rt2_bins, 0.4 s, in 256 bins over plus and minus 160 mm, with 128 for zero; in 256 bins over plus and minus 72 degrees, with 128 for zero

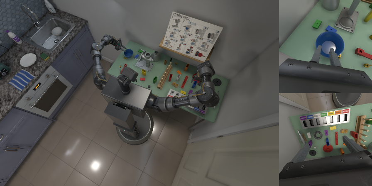R 394 -510 358, 0 0 -100, 0 100 0, 110. L 677 369 88, 19 -68 -70, -98 -16 -10, 28. Base. Camera -287 -304 1489, 33 19 -92, 39 -92 -5

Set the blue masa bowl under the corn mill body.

0 128 128 128 128 128 128 0 99 118 122 128 127 127 190 128 128 128
